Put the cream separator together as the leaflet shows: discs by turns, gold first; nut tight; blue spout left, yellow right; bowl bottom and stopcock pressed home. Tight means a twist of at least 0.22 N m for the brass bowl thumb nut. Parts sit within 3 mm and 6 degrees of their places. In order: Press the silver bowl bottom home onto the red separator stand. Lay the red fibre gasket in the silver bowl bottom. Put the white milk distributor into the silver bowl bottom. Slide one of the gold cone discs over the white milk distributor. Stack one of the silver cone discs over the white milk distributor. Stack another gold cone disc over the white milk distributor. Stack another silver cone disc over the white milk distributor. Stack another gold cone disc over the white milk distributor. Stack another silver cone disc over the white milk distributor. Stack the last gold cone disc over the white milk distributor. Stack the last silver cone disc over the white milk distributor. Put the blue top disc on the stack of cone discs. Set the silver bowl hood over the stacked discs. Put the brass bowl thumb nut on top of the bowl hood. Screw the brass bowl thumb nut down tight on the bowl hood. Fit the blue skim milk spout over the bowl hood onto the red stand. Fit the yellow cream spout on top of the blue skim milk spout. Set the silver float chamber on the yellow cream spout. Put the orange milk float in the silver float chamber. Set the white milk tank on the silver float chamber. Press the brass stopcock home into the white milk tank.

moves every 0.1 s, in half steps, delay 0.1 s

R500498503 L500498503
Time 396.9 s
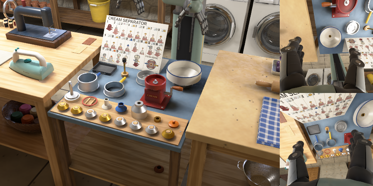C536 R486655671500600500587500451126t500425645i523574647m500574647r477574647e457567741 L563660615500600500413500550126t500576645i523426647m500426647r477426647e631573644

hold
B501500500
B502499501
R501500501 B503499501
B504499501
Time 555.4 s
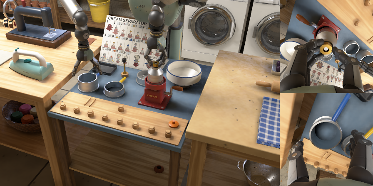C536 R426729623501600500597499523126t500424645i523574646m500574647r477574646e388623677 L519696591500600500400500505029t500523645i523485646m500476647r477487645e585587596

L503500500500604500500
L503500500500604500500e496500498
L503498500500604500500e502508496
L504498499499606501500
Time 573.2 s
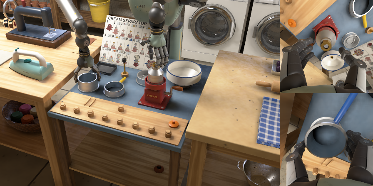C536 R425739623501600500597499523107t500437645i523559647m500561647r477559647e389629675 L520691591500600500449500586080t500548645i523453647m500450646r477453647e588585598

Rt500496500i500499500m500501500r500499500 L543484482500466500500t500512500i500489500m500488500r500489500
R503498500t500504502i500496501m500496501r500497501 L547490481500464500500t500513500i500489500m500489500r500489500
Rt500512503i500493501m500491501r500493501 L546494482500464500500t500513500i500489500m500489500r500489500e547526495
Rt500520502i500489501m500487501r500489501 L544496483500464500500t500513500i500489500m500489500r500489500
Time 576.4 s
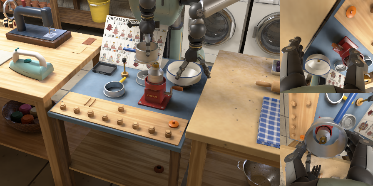C536 R513677594499600501489499599105t500437645i523556647m500560647r477555647e457584642 L563702571500600500402500481126t500576645i523426647m500426647r477426647e625604602

R549508485499476499500
R529504493497486500500
R513500499497494500500
hold
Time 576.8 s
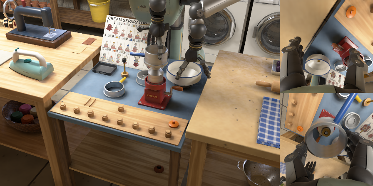C536 R521679592499600500476500597105t500437645i523556647m500560647r477555647e465586640 L563702571500600500402500481126t500576645i523426647m500426647r477426647e625604601

hold
R497498503500500500500
hold
hold
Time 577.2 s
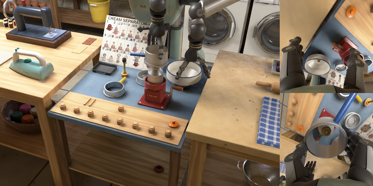C536 R520679592500600500476500597105t500437645i523556647m500560647r477555647e465586640 L563702571500600500402500481126t500576645i523426647m500426647r477426647e625604602

hold
R497498506 L497496503
R496500507 L496496504
hold
hold
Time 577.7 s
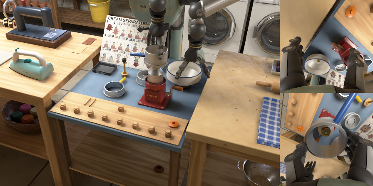C536 R520679592500600500476500597105t500437645i523556647m500560647r477555647e464586640 L562702571500600500402500481126t500576645i523426647m500426647r477426647e624604601

hold
R500514503
R500532503
R500550503
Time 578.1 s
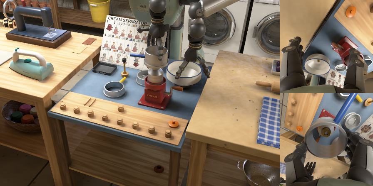C536 R520683592499600500476499597105t500437645i523556647m500560647r477555647e464588639 L562702571500600500402500481126t500576645i523426647m500426647r477426647e624604601

R499560501
R500568503
R498566504499500501500
R498562504
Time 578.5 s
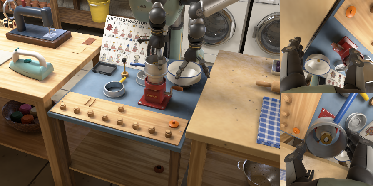C536 R520697592499600500476500597105t500437645i523556647m500560647r477555647e464596634 L562702571500600500402500481126t500576645i523426647m500426647r477426647e624604601

R500556503
R500544503
R497526503
R497510503
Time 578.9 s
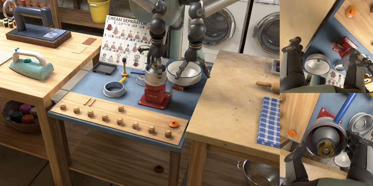C536 R520707592499600500476500597105t500437645i523556647m500560647r477555647e465602631 L562702571500600500402500481126t500576645i523426647m500426647r477426647e624604601

hold
R500498503
hold
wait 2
Rt500509502i500495501m500494501r500495501
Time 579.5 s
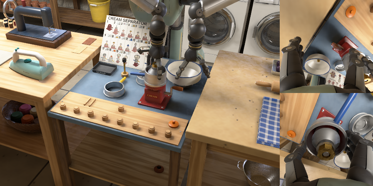C536 R520708592499600500476500597107t500436645i523557647m500561647r477556647e465602631 L562702571500600500402500481126t500576645i523426647m500426647r477426647e624604601

R498500504t500501500i500500501m500500501r500500501
Rt500499500i500501500m500501500r500501500
hold
R499500501t500499500i500501500m500501500r500501500
Rr500501500
Rt500496500i500505500m500505500r500505500
R500496503t500494500i500510500m500507500r500510500
R500480503t500492500i500512500m500510500r500513500
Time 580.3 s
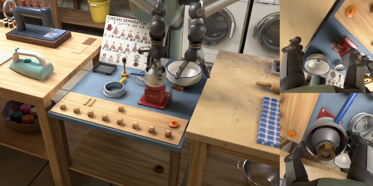C536 R520708592499600500476500597118t500432645i523563647m500567647r477562647e465602631 L562702571500600500402500481126t500576645i523426647m500426647r477426647e624604601

R494462503i500509500 L498496504
R473452509500504500500m500502500 L488484508
R447454514500510500500i500501500 L474472513
R420468517499516499500e430476521 L444472522
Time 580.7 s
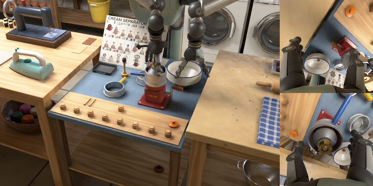C536 R515699593499600500480500598126t500426645i523572647m500572647r477572647e459597634 L560699572500600500402500481126t500576645i523426647m500426647r477426647e623602601

R402486520500520500500e418484524 L418480532
R394496522501522499500e417492525 L405482539
R397498519501520499500 L404482540
R399496520500520500500 L404482540
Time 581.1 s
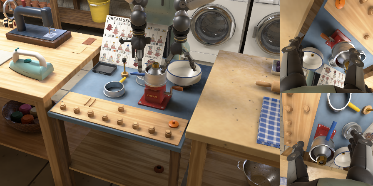C536 R493697597500600500495500600126t500426645i523572647m500572647r477572647e440594640 L541695580501600500402501481126t500576645i523426647m500426647r477426647e608596596

R399494523500522500500 L404482540e410476483
R396494523500522500500 L402482542e407476488
R396494520500520500500 L401482540e408482492
R396494520501520501500 L401482540
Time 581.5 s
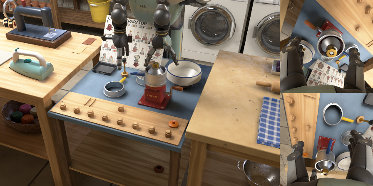C536 R471696601500600500511500599126t500426645i523572647m500572647r477572647e422594650 L519692588501600500402501481126t500576645i523426647m500426647r477426647e588591593

R397496522501522501500 L401480540
R399496520499522501500e444502552 L405482539
R397494522499520501500e449502553 L404482540
R399494520500520500500e453506552 L404482540
